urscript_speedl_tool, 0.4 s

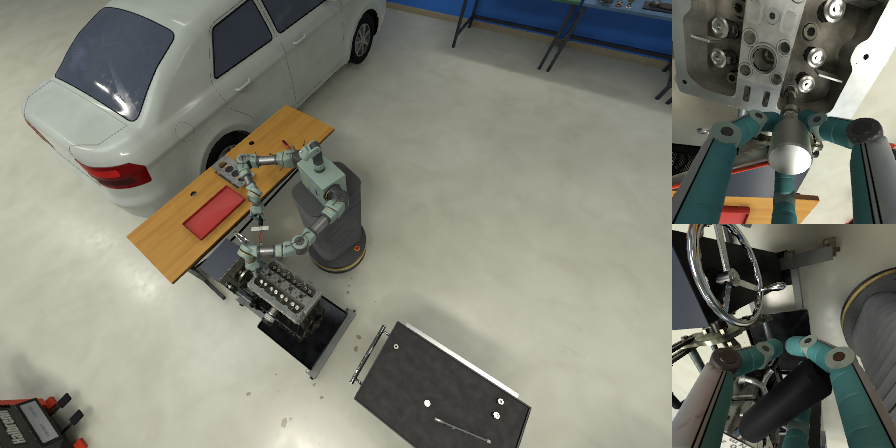R -664 1592 974, -18 97 -18, 95 22 23, 18, tips 0 -10 147, 11 4 147, -4 29 145. L -600 1538 579, -8 99 -9, 19 -7 -98, 15, tips 0 23 145, 12 -4 146, -9 -5 145. Base. Camera 2515, -7 87 49, 100 9 0

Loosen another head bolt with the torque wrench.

speedl(in_tool([-0.007, -0.144, 0.013, -0.01, -0.02, -0.34]), a=5) # right
rq_move(229) # right
set_thumb([0.000, 0.000, 0.000]) # right
set_index([-0.003, 0.003, -0.001]) # right
set_middle([0.000, 0.000, 0.000]) # right
speedl(in_tool([-0.003, 0.004, 0.000, 0.01, 0.00, -0.35]), a=5) # left
rq_move(207) # left
set_thumb([0.000, 0.000, 0.000]) # left
set_index([-0.003, -0.003, 0.000]) # left
set_middle([-0.003, 0.003, 0.000]) # left
set_base([0.000, -0.001, -0.002])
